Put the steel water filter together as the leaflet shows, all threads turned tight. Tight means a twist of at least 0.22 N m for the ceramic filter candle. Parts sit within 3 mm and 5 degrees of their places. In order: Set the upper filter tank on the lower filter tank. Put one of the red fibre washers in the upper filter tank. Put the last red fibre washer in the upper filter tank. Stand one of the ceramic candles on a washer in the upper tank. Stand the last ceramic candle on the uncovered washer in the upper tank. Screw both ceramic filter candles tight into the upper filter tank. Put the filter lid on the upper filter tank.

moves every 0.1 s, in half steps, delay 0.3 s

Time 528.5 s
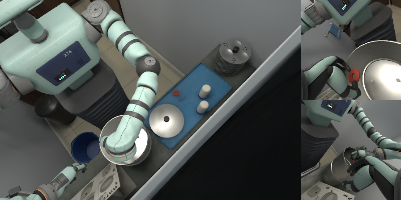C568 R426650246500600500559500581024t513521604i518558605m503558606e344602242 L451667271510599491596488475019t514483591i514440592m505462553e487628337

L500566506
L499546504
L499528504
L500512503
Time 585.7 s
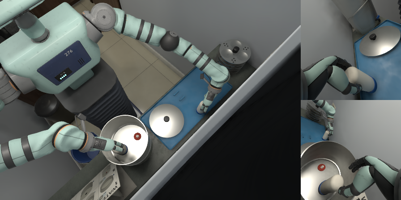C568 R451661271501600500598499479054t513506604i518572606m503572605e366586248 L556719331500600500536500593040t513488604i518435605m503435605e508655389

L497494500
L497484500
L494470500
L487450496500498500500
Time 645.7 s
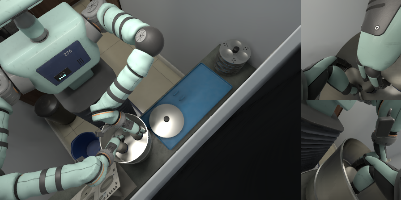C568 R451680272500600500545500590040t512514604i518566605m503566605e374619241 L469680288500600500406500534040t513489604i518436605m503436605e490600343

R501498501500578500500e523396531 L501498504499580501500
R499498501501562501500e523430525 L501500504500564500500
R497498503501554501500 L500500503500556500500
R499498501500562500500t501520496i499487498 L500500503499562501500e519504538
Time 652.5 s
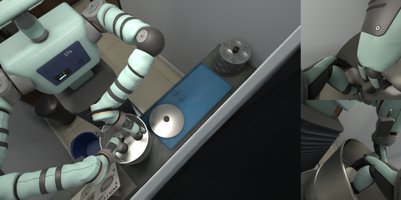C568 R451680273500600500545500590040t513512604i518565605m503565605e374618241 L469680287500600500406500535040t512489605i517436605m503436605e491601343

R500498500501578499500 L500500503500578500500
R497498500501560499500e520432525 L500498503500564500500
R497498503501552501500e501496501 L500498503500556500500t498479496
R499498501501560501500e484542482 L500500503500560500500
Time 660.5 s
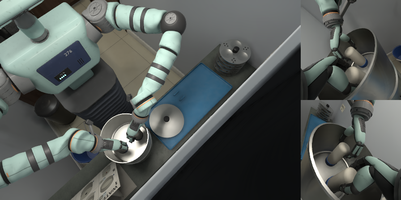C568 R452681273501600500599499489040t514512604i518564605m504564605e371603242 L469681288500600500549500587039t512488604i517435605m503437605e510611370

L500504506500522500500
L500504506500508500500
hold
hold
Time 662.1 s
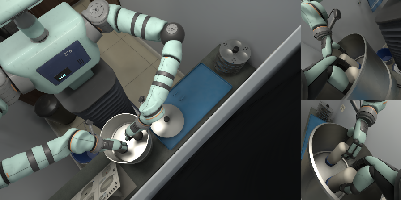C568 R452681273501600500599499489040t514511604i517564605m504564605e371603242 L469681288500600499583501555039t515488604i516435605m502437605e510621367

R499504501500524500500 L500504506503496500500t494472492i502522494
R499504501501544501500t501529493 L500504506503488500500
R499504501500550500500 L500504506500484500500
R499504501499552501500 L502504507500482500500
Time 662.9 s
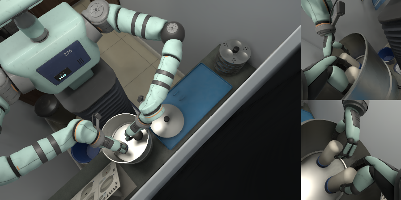C568 R452681273500600500587500451040t513512604i517564605m504564605e377604244 L469681288500600499578501563039t511488604i519435605m503437605e510621368

Lt501473493i498521495m501513496
hold
R497504500500506500500
R497504500501526501500t506529493m500488497
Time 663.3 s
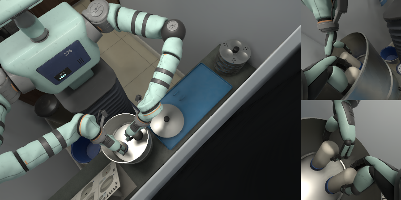C568 R452681273501600500578499437040t510511604i517564605m504564605e382603246 L469681288500600499574501568039t509488604i519436605m503436605e510619369

R496504499501542501500 Lt502473494
R497504500499532501500
Rt509529493 Lt503473493
R494502500
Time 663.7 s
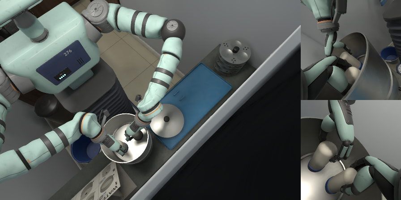C568 R452681273501600500570500428040t510512604i518563605m504565605e384602247 L469681288500600499574501568039t509488604i519436605m503436605e510619369

hold
R494504500500506500500 Lt504473493
R494504500500518500500t511529493
R496504499501530501500
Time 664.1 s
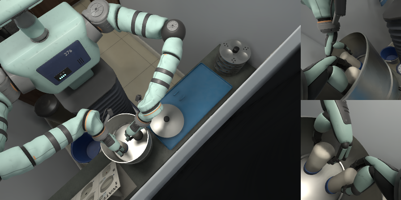C568 R452681273501600499563499422040t509512604i518563605m504565605e387601248 L469681288500600499574501567039t509488604i519435605m503436605e510619369

R496504499501524501500
Rt512530493m499487497
Lt505473493
Rt514530492
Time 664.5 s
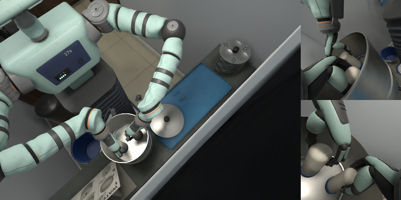C568 R452681273501600500553499415040t509511604i518563605m504565605e390600250 L469681288500600499574501567039t510487604i519435605m503436605e510619369

R496502501t511523496i498486497m500490498 Lt504479496i499516496m500510497
Rt504508499i499495499m500497499 Lt501493499i500506499m500504499
R496500501t500499500i500501500m500501500 L501500504t499500500i500499500m500499500
R496498501t500499500i500501500m500501500 L501498504t499501500i500499500m500499500
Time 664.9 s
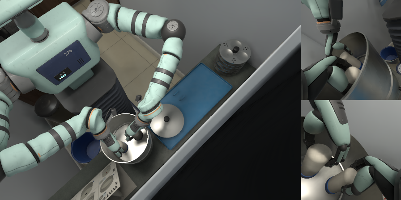C568 R452681273501600500552499415040t509511604i519563605m504564605e391600250 L469681288500600499574501567039t510488604i519435605m503436605e510619369

R496496501t500498500i500502500m500502500 L500494503t500502500i500499500m500499500
R497486500t500498500i500502500m500502500 L499486504t500502500i500499500m500498500
R499474501t501495500i499505500m500505500 L497476503t500505500i499495500m500495500
R497458503t503494500i499508500m500507500 L497458503t501507500i499492500m500491500e499470501
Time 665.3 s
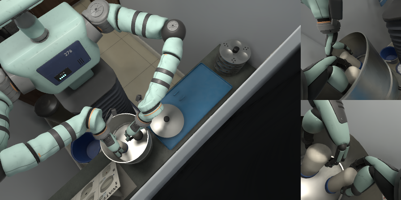C568 R452681273500600500551500414044t508509604i519565605m504566605e391600251 L469681288500600499574501567043t510489604i519432605m503434605e510619369

R497442503t504496500 L497442503t502505500i499494500m500494500
R497434503t503499500m500503500 L499434501i499498500
R497436500t502501500 L499436501
R497454500 L497454500
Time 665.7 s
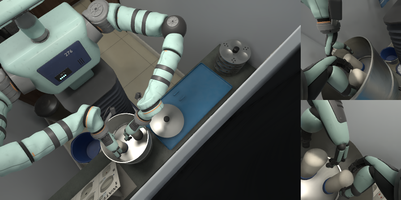C568 R452674273500600500551500414055t510504604i518571605m504572606e389596251 L469674288500600499574500567055t510494604i518426606m503427606e510615370

R499470501 L497470500t501500501
R499484501 L499484501
Lt501499500
hold
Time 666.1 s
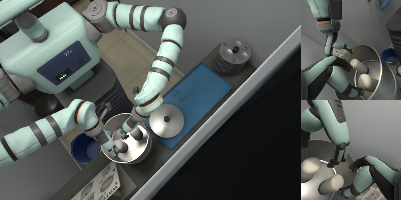C568 R451663273500600500551500414057t512504604i518574605m504574605e385588252 L469663288500600500574500567057t512496604i518426606m503426605e510609371

R499498501
hold
hold
L497496500
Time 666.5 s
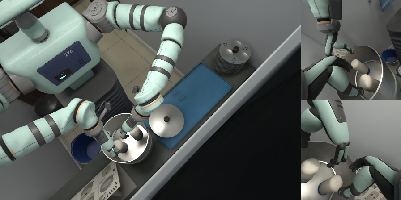C568 R452662273500600500551500414057t512505604i518574605m504574605e384587253 L469662288500600500574500567056t513495604i518426606m503426605e510608371

hold
L496498501
hold
hold
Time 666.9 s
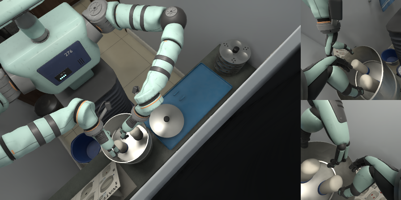C568 R452662273500600500551500414057t512505604i518574605m504574605e384587253 L469662288500600500574500567056t513495604i518426606m503426605e510608371

hold
R499504501 L499504501
R499514501 L499514501
R499528501 L499528501
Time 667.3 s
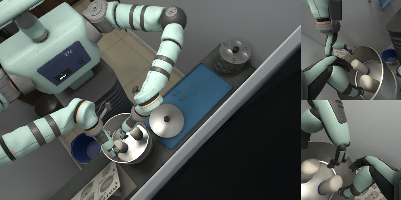C568 R452662273500600500551500414057t512505604i518574605m504574605e384587253 L469662288500600500574500567056t513495604i518426606m503426605e510608371

R497540500 L499540501
R497550500 L499550501
R497552503 L499552501
R497546503 L499546501e498520490
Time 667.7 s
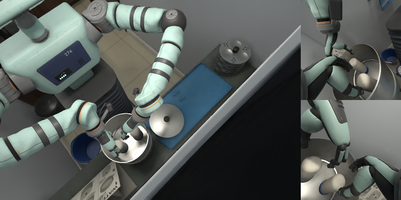C568 R452667273500600500551500414057t512505604i518574605m504574605e386589252 L469667288500600500574500567056t513495604i518426606m503426605e510610370

R499534501 L497534503e498516493
R499520501 L497520503
R496510501 L497510503
R497504503 L497504503
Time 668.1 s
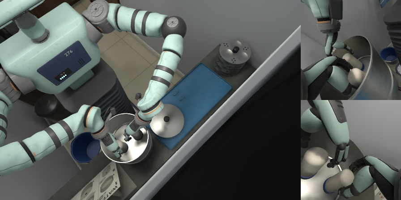C568 R452678273500600500551500414057t512505604i518574605m504574605e390597251 L469678288500600500574500567056t513495604i518426606m503426605e510616369

hold
hold
hold
Rt501506500i500495500m500495500 Lt500494500i500504500m500505500
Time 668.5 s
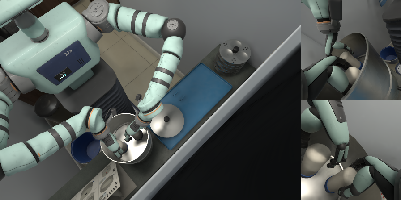C568 R452680273500600500551500414057t512505604i518574605m504574605e391599251 L469680288500600500574500567056t513495604i518426606m503426605e510618369

hold
Rt500506500i500495500m500495500 Li500504500m500505500
Rt500505500i500495500m500495500 Lt500495500i500504500m500505500
Rt500504500i500495500m500495500 Lt500496500i500504500m500505500
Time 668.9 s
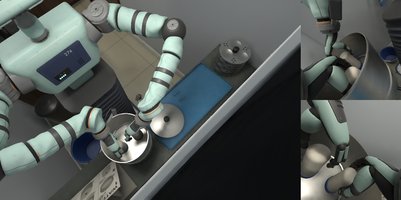C568 R452680273500600500551500414052t512507604i518572605m504571606e391599251 L469680288500600500574500567052t513492604i518428606m503428606e510618369

Rt500499500i500495500m500495500 Lt500496500i500504500m500505500
Rt500504500i500497500m500498499 Lm500502500
Rt501516498i499491499m500495499 Lt501485498i500509499m500505499
Rt502527495i499485497m500493498 Lt502474494i500516497m500508497
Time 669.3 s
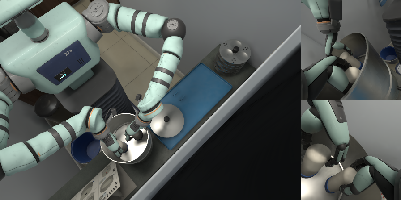C568 R452680273500600500551500414043t513511604i518567605m504566606e391599251 L469680288500600500574500567043t513488604i518432606m503433606e510618369

Rt502530493i499483496m500491498 Lt502471492i499518496m501510497
Rt502530492i499481495m500489497 Lt502471492i499519496m501512497
L497496500
hold
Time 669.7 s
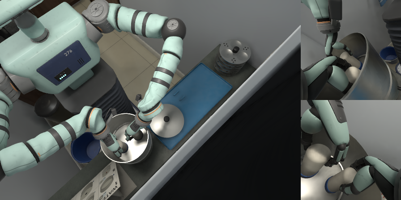C568 R452680273500600500551500414040t513512604i518565605m503565605e391599251 L469680288500600500574500567040t513486604i518433605m503434605e510618369

Rt503530492 Li499519496
hold
hold
hold
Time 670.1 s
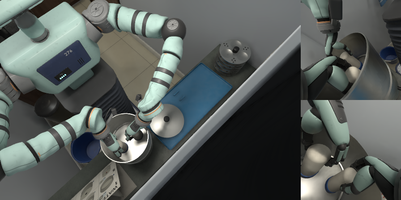C568 R452680273500600500551500414040t512513605i518565605m503565605e391599251 L469680288500600500574500567040t513486604i518433605m503434605e510618369

R496496499 L497496500
hold
hold
hold
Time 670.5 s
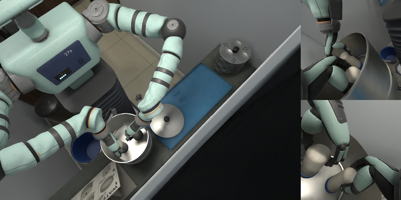C568 R452680273500600500551500414040t512513605i518565605m503565605e391599251 L469680288500600500574500567040t513486604i518433605m503434605e510618369

hold
R496496501500502500500 L499496501500502500500
R496496501500506500500 L500496500500504500500
R494496503500508500500 L500496500500506500500
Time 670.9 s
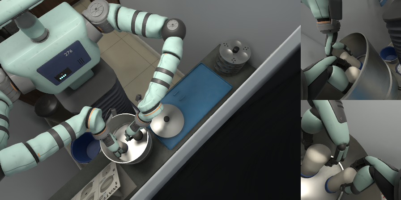C568 R452680273500600500551500414040t512513605i518565605m503565605e390599251 L469680288500600500574500567040t513486604i518433605m503434605e510618369

R496496504499508499500 L500496500500506500500
R496496504499506499500 L500496500500506500500
R494496503500504500500 L500496500500506500500
R496496501500504500500
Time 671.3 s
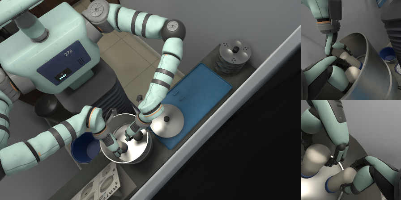C568 R451680273500600500547500412040t512513605i518565605m503565605e391599251 L469680288500600500576500565040t513486604i518433605m503434605e510619368

hold
hold
Rt502523495i499486497m501492498 L499494501t502478495i499515497m500509498
R497494503t500508499i500495499m500497499 Lt501492499i500505499m500503499
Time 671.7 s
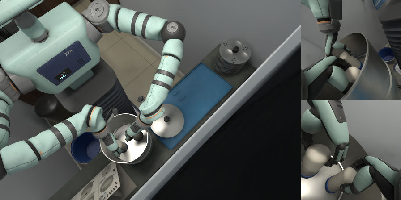C568 R451680273500600500544500410040t512513605i518565605m503565605e392598252 L469680287500600500578500562040t513486604i518433605m503434605e510620368

R497492503t500499500i500501500m500501500 L499492501t500501500i500499500m500499500
R499490501i500501500m500501500 L497488503t500501500i500499500m500499500
R499482501t500498500i500501500m500502500 L497482503t500502500i500499500m500498500
R497474503t500498500i500502500m500502500 L497474503t500502500i500498500m500498500
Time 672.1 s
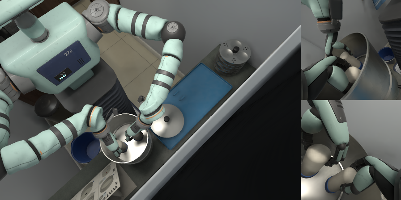C568 R451680273500600500544500410041t512512605i518566605m503566605e392598252 L469680287500600500578500562041t513487605i518432605m503433606e510620368

R496460501t500494500i500506500m500505500 L497460503t500507500i500495500m500495500
R497446500t500493500i500509500m500506500 L499446501t500508500i500493500m500494500
R499440501t500496500i500506500 L497440500t500506500i500496500m500496500
R499442501i500502500 L497442500t500502500i500499500
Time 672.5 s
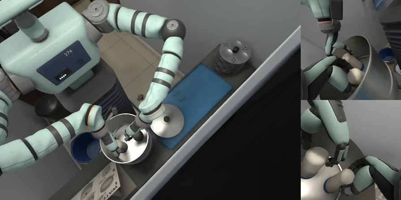C568 R451676273501600500544500410046t512509605i518568605m503568605e391596252 L469676287500600500578500562046t513489605i518430605m503431606e510618368

R499456501 L496456501i500502500
R499470501t500501500 L499470501
R499484501 L499484501i500501500
L499494501
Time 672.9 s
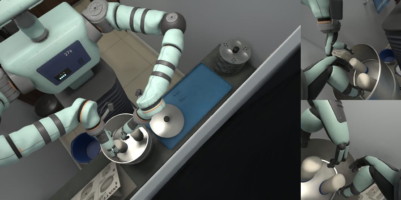C568 R451664273501600500544500410057t512504605i518575605m503573605e387588254 L469664287500600500578500562057t512496605i518425605m503426606e510612369

hold
hold
R494492500500496500500 L501490504t500498500i500503500m501503500
R491484497500490500500 L506482508500496500500t500497500i500502500m501501499e500484508
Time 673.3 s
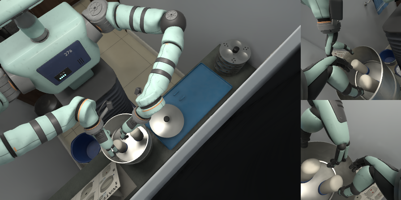C568 R451662273500600500544500410056t512505605i518574605m503574605e386586254 L469662287500600500578500562056t512495605i518427605m503426606e510610369

R487480490500476500500 L517476520500488500500t501487499i500508500m500504499
R481478485500462500500 L533478532500482500500t500499500i500501500m500501500
R476480479500448500500 L552482544500472500500t500491500i500507500m500505500
R471482475500438500500 L565492554500464500500t500504500i500498500m500500501
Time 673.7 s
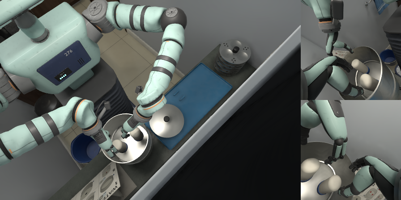C568 R450660273500600500550500413056t512505605i518574605m503574605e384586253 L471660288500600500577500564052t513493605i518429605m504428605e510608370

R468486472500434500500 L566508555501462499500t500503500
R468488472500430500500 L559526551501462499500i500496500m500498500
R470488471500430500500 L547550540500460500500e502500549
R468488469500430500500 L536570532500460500500e502508532
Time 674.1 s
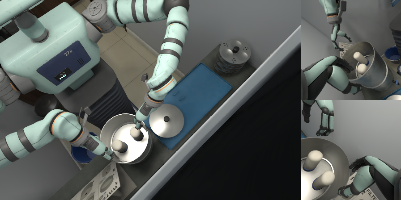C568 R445656267500600500580500440056t512505605i518574605m503574605e367591245 L483658298500600500560500580044t513488605i518432606m504431605e513605385

R468486469500428500500 L527584524501460499500e503516514
R470486471500428500500 L524592521501460499500
R471486469499430499500 L523594519500460500500
R470486471497430500500 L522594521500460500500
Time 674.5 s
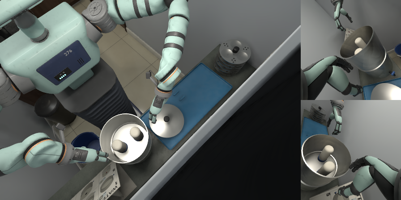C568 R438654261500600500599500489056t512505605i518574605m503574605e347598243 L493670307500600500533500594049t513492605i518430606m503429605e513605397

R470488474499428501500 L522594521500460497500
R471488475500430500500 L520594519500460497500
R474488478500436500500 L522594521499460499500
R477490481500446500500e523506494 L523592519499460499500
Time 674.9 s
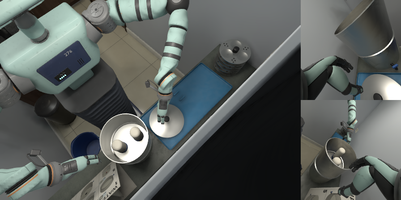C568 R432652254500600500591500540056t512505605i518574605m503574605e339603243 L498692311499600500503500600049t513492605i518430606m503429605e515612397

R483492489499460501500 L522584518500462497500
R489494495499474501500 L517570517500468497500
L512550511500478497500
R497498500 L507530507499486499500
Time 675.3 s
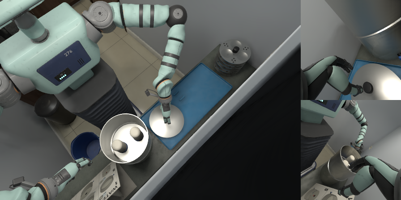C568 R427650248501600500565499576056t512505605i518574605m503574605e341606241 L503713314499600500474500597049t513492605i518430606m503429605e515630399

hold
L500500503
hold
hold
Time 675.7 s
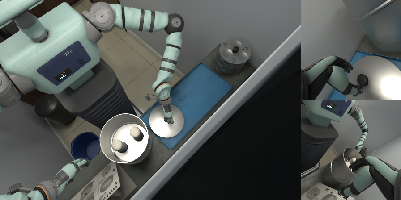C568 R426650248501600500559500581056t512505605i518574605m503574605e343606241 L505723316499600500460500592049t513492605i518430606m503429605e513641400

hold
hold
L500498500
R499496504
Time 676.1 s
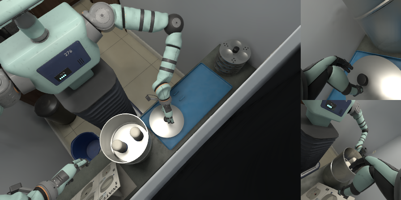C568 R426650248500600500559500581056t512505605i518574605m503574605e343606241 L505723317500600500460500592049t513492605i518430606m503429605e513642401

hold
L500496503
hold
hold
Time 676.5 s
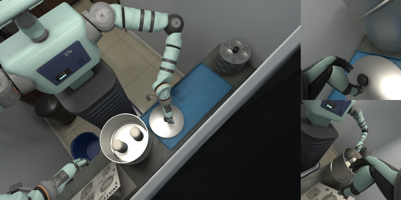C568 R426649248500600500559500581056t512505605i518574605m503574605e343606241 L506723316500600500460500592049t513492605i518430606m503429605e513642401

L497504500
L497514500
L497524500
L496532499
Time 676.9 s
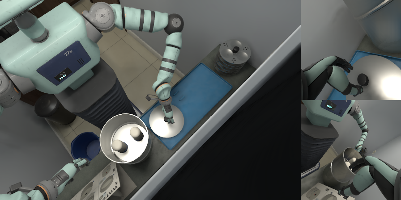C568 R426649248500600500559500581056t512505605i518574605m503574605e343606241 L506723316500600500460500592049t513492605i518430606m503429605e513642401

L496532501
L496528501
L499518501
L499508501
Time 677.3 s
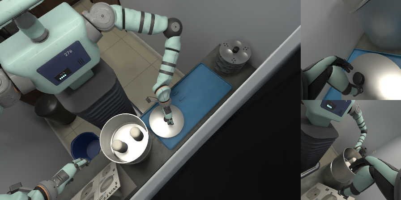C568 R426649248500600500559500581056t512505605i518574605m503574605e343606241 L505729316500600500460500592049t513492605i518430606m503429605e512646400

L499502501
hold
hold
Lt500497500i500502500m500503500
